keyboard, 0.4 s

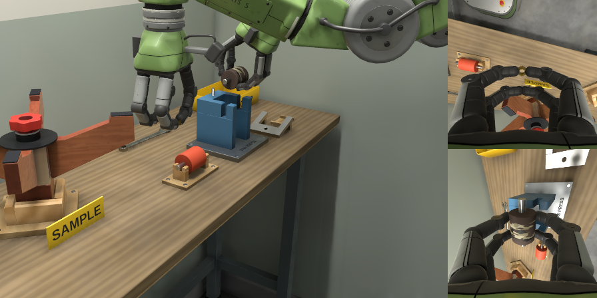R 34 279 1069, -41 88 24, 75 48 -45, 37, tips 18 -25 146, 18 27 146, -18 27 146, -18 -26 146. L -82 265 703, 0 100 0, -34 0 -94, 8, tips 18 11 130, 18 -13 130, -18 -6 130, -18 6 129. Base. Camera 447, 1 39 92, 100 -3 0

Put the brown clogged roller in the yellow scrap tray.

R> a5 r2 w80 k3 l6 x15 L> x8
